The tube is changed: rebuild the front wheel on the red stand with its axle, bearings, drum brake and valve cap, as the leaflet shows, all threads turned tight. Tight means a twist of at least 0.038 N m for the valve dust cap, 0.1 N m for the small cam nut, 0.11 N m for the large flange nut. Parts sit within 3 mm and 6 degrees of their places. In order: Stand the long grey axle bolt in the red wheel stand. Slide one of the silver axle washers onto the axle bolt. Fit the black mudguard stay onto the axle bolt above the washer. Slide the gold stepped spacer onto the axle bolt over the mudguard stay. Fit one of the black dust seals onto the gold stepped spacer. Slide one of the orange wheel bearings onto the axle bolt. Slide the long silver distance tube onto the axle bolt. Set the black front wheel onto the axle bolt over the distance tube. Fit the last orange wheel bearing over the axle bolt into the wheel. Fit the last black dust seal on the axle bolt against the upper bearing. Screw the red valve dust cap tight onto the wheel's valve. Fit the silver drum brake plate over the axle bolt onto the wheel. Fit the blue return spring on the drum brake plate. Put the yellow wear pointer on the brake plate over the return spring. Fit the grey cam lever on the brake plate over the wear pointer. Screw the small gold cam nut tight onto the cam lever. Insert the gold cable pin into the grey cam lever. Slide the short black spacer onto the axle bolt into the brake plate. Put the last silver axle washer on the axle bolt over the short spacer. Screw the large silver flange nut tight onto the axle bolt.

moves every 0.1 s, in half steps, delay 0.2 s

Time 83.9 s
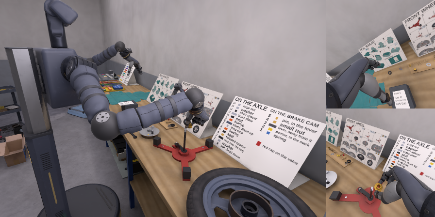C520 R534585436472590533577500564011t515528624i516565625m507545562r490543556l478542550e458559377 L447550593500600500425500433096t515512623i521394624m504394625r487393622l472396602e359535604

R496502504
R486506514
R480508520
R484506516
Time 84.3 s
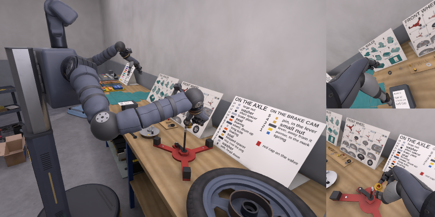C520 R533585437472590533577500564011t515528624i516565625m507545562r490543556l478542550e457560377 L447550593500600500425500433096t515512623i521394624m504394625r487393622l472396602e359535604

R492506510
R496510504
R498512502
R500510500
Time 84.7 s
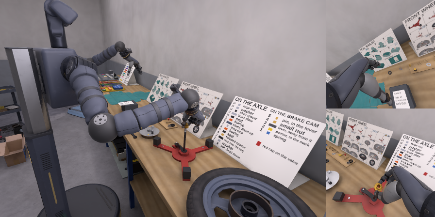C520 R530588440472590533577500564011t515528624i516565625m507545562r490543556l478542550e455562377 L447550593500600500425500433096t515512623i521394624m504394625r487393622l472396602e359535604

R500512500
R500522500
R500534500
R500542500
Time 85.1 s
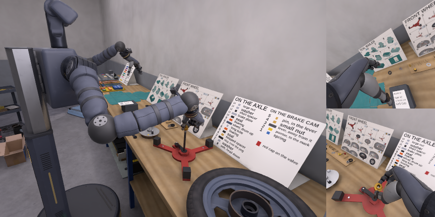C520 R530592440472590533577500564011t515528624i516565625m507545562r490543556l478542550e455563377 L447550593500600500425500433096t515512623i521394624m504394625r487393622l472396602e359535604

R500546500e492508500
R500548500e492510502
R498550500
R498550500
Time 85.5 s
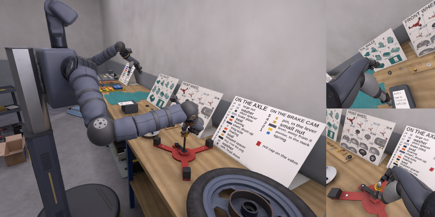C520 R530602440472590533577500564011t515528624i516565625m507545562r490543556l478542550e453566378 L447550593500600500425500433096t515512623i521394624m504394625r487393622l472396602e359535604

R500548500
R500548500
R500546500
R498536500t502515495i501488497
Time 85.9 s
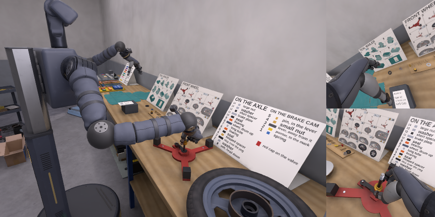C520 R530612440472590533577500564011t515528624i516565625m507545562r490543556l478542550e452570380 L447550593500600500425500433096t515512623i521394624m504394625r487393622l472396602e359535604

R500526500
R500518500
R500512500
hold
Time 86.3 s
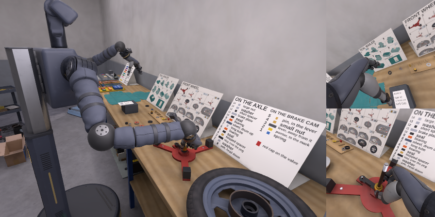C520 R530619440472590533577500564011t516530624i515566625m507545562r490543556l478542550e452572381 L447550593500600500425500433096t515512623i521394624m504394625r487393622l472396602e359535604

Rt501513496i502486496
hold
hold
Rt500508498i501492498
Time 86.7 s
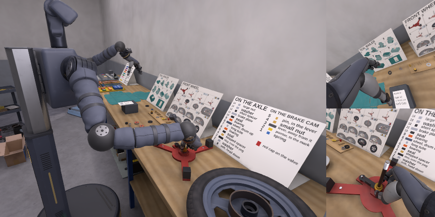C520 R530619440473590533577500564011t516529624i515566625m507545562r490543556l478542550e452573382 L447550593500600500425500433096t515512623i521394624m504394625r487393622l472396602e359535604

Rt500502500i500499500
Rt500499500i500501500
Rt500498500i500503500
Rt500497500i500504500
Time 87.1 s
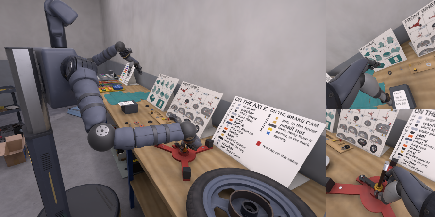C520 R530619440473590533577500564013t515528624i515567625m507545562r490543556l478542550e452573382 L447550593500600500425500433096t515512623i521394624m504394625r487393622l472396602e359535604

Rt500495500i500505500m500500502r500499502l500499501
Rt500495500m500499506r500497503l501497503
Rm500498507r500498506l500499504
Rm500499507r500499504l501499503
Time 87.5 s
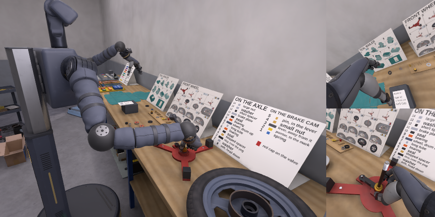C520 R530619440473590533577500564021t515522624i515573625m507544567r490540558l478539553e452573382 L447550593500600500425500433096t515512623i521394624m504394625r487393622l472396602e359535604

Rm500500505r500500503l501500505
Rm500501504r500500502
Rr500500502l500500504
Rr500500502l500500502
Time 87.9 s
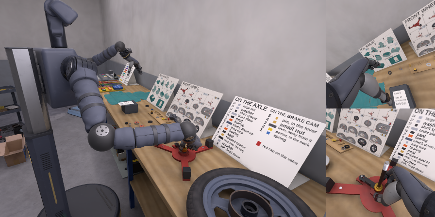C520 R530619440473590533577500564022t515521624i515573625m507543573r490540562l479539557e452573382 L447550593500600500425500433096t515512623i521394624m504394625r487393622l472396602e359535604

Rr500500502
Rr500500502
R500494500
R500476498
R504452494
R508432490
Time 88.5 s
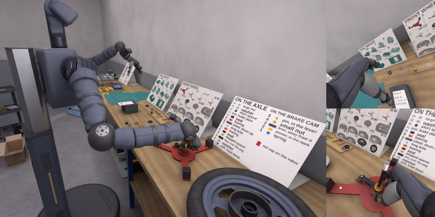C520 R530618440472590533577500564022t515521624i515573625m507544574r490540566l479539559e452572381 L447550593500600500425500433096t515512623i521394624m504394625r487393622l472396602e359535604

R512414486
R514396482e520454482
R518390478
R524404472
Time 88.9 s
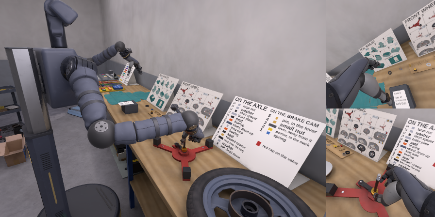C520 R533598437473590533577500564022t515521624i515573625m507544574r490540566l479539559e455564378 L447550593500600500425500433096t515512623i521394624m504394625r487393622l472396602e359535604

R528428466
R528458468
R522482474
R510496486
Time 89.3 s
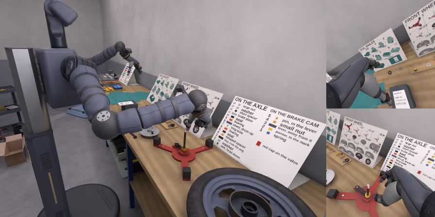C520 R538583431473590533577500564022t515521624i515573625m507544574r490540566l479539559e460557377 L447550593500600500425500433096t515512623i521394624m504394625r487393622l472396602e359535604

hold
hold
hold
Rt500497501i500503501
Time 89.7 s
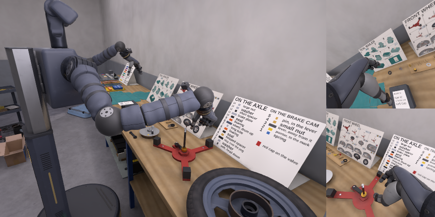C520 R540582428472590533577500564022t515521624i515573625m507544574r490540566l479539559e461556377 L447550593500600500425500433096t515512623i521394624m504394625r487393622l472396602e359535604

Rt500488502i500513502
R500500500t500477501i500522500
Rt500473498i501525497
Rt500479497i501519497
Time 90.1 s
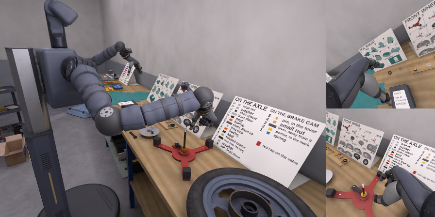C520 R540582428472590533577500564048t515504626i515591627m507544574r490540566l479539559e461556377 L447550593500600500425500433096t515512623i521394624m504394625r487393622l472396602e359535604

hold
hold
hold
hold
R488508520498498498500t500505501i499496501
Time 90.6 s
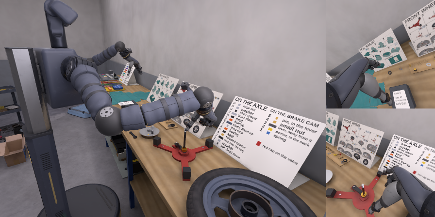C520 R540582428473590533577500564072t515488623i516606624m507544574r490540566l479539559e461556377 L447550593500600500425500433096t515512623i521394624m504394625r487393622l472396602e359535604

R476516544498494498500t500514501i499484501
R464526570498492498500t500515500i500483498e490510498
R454532588498488498500t500512495i500487493
R446536600498486498500t500511489i501487483
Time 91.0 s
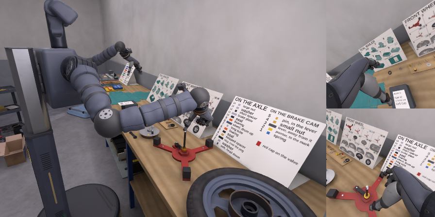C520 R534586440472591530573500568048t515503624i515588623m507544574r490540566l479539559e460558377 L447550593500600500425500433096t515512623i521394624m504394625r487393622l472396602e359535604

R444538606500486498500t501511484
R442540608500486496500t500505491i501497493
R442540608500486496500t500505493i500499498e520498514
R442538608500486496500t499502500e528496520
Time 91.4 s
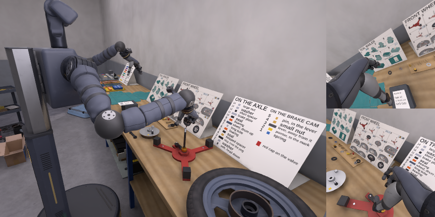C520 R523594460471592526566500575032t516514610i516578608m507544574r490540566l479539559e460560379 L447550593500600500425500433096t515512623i521394624m504394625r487393622l472396602e359535604

R442538608500486496500t500502498i500499499e530512532
R442538608500488496500t500502498i500498499e528536548
R444540610500488496500t501505498i501496499m500500498r500500498l500500498
R444540610500486496500t500500499i500501500m499500500r500500501l500500501
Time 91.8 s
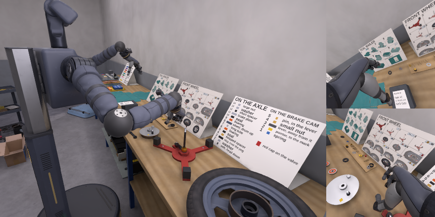C520 R510603483471593522558499582028t516517607i516576607m507544574r490540566l479539559e467562386 L447550593500600500425500433096t515512623i521394624m504394625r487393622l472396602e359535604

R442538610500486496500r500500501l500500501
R442538608500486496500
R442538608500486496500
R442540608500486496500
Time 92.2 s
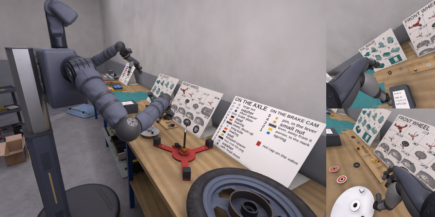C520 R496612510471594517547498588028t516517606i516577607m506544574r490540566l479539560e470577403 L447550593500600500425500433096t515512623i521394624m504394625r487393622l472396602e360535604

R444538606500486496500
R448536598500488496500
R452532588500490496500
R464524566500492496500
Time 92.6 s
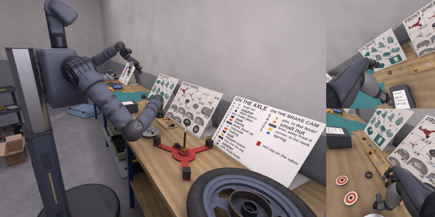C520 R484621532471595514538498592028t516517606i516577607m506544574r490540566l479539560e469587424 L447550593500600500425500433096t515512623i521394624m504394625r487393622l472396602e359535604

R476514542500494498500
R488506520
hold
hold
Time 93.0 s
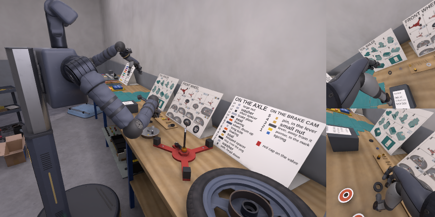C520 R479624540472595512535498594028t516517606i516577607m506544574r490540566l479539560e468590434 L447550593500600500425500433096t515512623i521394624m504394625r487393622l472396602e359535604

hold
R502514504
R504526510
R502528510502500500500
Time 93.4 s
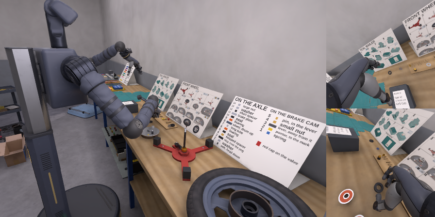C520 R479625541472595513535498594028t516517606i516577607m506544574r490540566l479539560e467591434 L447550593500600500425500433096t515512623i521394624m504394625r487393622l472396602e359535604

R502524504
R500520500
R498512500
R498506500
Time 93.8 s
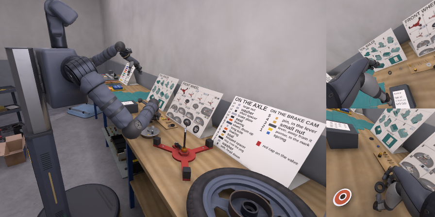C520 R480631542472595514535497594028t516517606i516577607m506544574r490540566l479539560e466592435 L447550593500600500425500433096t515512623i521394624m504394625r487393622l472396602e359535604

hold
hold
R500504500
hold
hold
R500506500
R500508500t500499500
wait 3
Rt500504500i500496500
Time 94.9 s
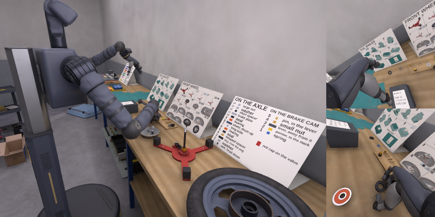C520 R480631542472595513535497594028t516517606i516577607m506544574r490540566l479539560e466592435 L447550593500600500425500433096t515512623i521394624m504394625r487393622l472396602e359535604

Rt500505500i500495500
hold
Rt500504500i501495500
Ri501495500
Rt500503500i501495500
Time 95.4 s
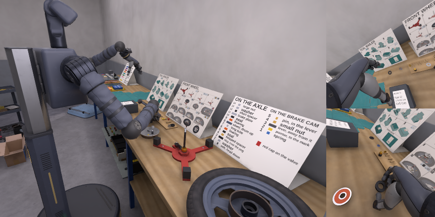C520 R480631542472595513535497594023t517520606i517572607m506544574r490540566l479539560e466592435 L447550593500600500425500433096t515512623i521394624m504394625r487393622l472396602e359535604

Rt499498500i500495500
Ri500495500
Rt499502501i500499500
Rt500505500i500498499m501500498r500500498l500500498
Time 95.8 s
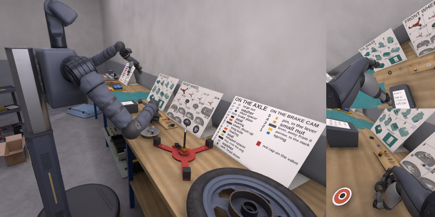C520 R480631542472595514535497594020t517520606i517566608m506544574r490540566l479539560e466592435 L447550593500600500425500433096t515512623i521394624m504394625r487393622l472396602e359535604

Rt500506500i501497498m501500497r500500497l501500497
Rm500500497
Rt499505499i501493498m500500497r500500497l501501497
Rm500500497r500500497
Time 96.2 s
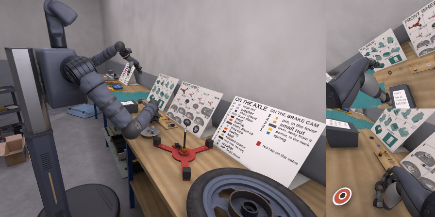C520 R480631542472595514535497594018t518523606i518568608m506544571r490540563l479539557e466592435 L447550593500600500425500433096t515512623i521394624m504394625r487393622l472396602e359535604

Rm500500497r500500497l500500498
R500504500m500500497r500500497l500500498
R500488500
R502470496i501493497m500500497r500501497l500501498
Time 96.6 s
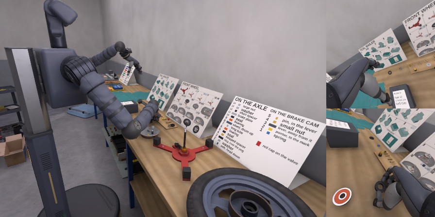C520 R480631542472595514535497594017t518523607i517568608m506544567r491540560l479540554e466592435 L447550593500600500425500433096t515512623i521394624m504394625r487393622l472396602e359535604

R508460484500502500500t499504498i501494497m500500497l500501498
R516462466t499502498i501496498m500501498r499501499
R530460440500504500500m500500501r499501500l500500501
R542456420500506500500t500501499m500500503r499501502
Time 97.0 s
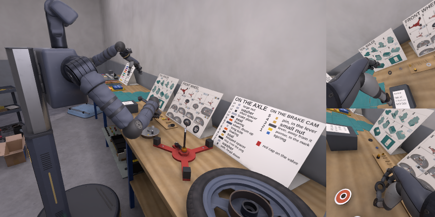C520 R482623537472595514536497593017t517524607i517568608m506545564r490541557l479541552e468590432 L447550593500600500425500433096t515512623i521394624m504394625r487393622l472396602e359535604

R548452408500508502500i501495498
R550448404500508502500t500502499
R550446402500508500500i501494498
R550448402498508500500t499503499m500500499r500501499l500500499
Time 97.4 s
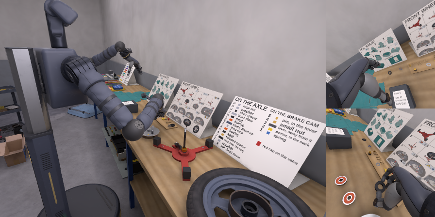C520 R492613519473595516541497591017t517523607i518568608m506544566r490542559l478541553e471582414 L447550593500600500425500433096t515512623i521394624m504394625r487393622l472396602e359535604

R552448402498508502500t500504498i501493497m500500498r500501498e502442422
R552448402500508502500m500500497r500501498l500501498
R550448402500506500500r500501498
R550448402500508500500m500501498
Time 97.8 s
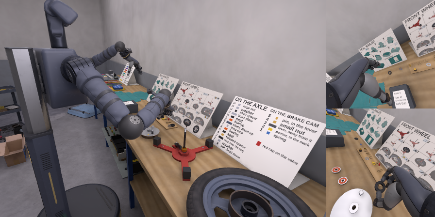C520 R503602497474595517547497588017t518524607i518568608m506544565r490543557l478541552e472568396 L447550593500600500425500433096t515512623i521394624m504394625r487393622l472396602e359535604

R552450402498508502500e484432440
R552454402498508502500e478454454
R554464398500506500500e470484466
R554474394500506500500
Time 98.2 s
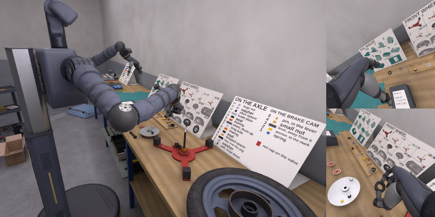C520 R516589473475595519553497585018t518524607i518568608m506545563r490543556l478542551e468554382 L447550593500600500425500433096t515512623i521394624m504394625r487393622l472396602e359535604

R556488392498506502500
R556498392498506502500
R552508400
R544516414498502500500
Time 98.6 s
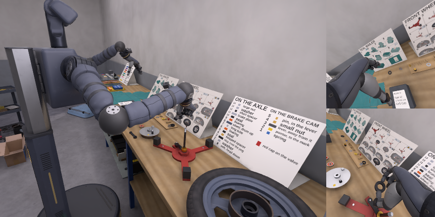C520 R527586453476595520556497583018t518524607i518568608m506545563r490543556l478542551e462556379 L447550593500600500425500433096t515512623i521394624m504394625r487393622l472396602e359535604

R532516436498502500500
R522512458
R510508478t499504498i501494498
Rt498502499i500496499m500499501
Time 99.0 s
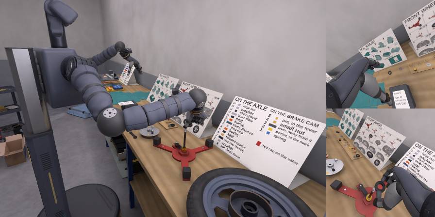C520 R534589438476595520557497582018t518524607i517568608m506545563r490543556l478542551e462557379 L447550593500600500425500433096t515512623i521394624m504394625r487393622l472396602e359535604

Rt498501499m500499503r500499501l501499501
Rm500499503r500499502l501499502
R498500502m500500503r500499503
R488502512m500500502l501499502
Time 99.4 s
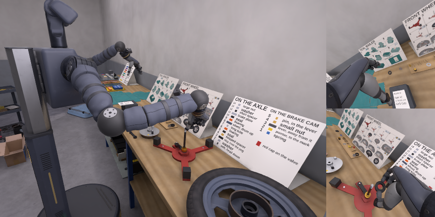C520 R535589437476595520557497582017t516523607i517568608m506544565r490542558l478541553e462557379 L447550593500600500425500433096t515512623i521394624m504394625r487393622l472396602e359535604

R476506520
R476506518
R484506510
R492506506e496500496
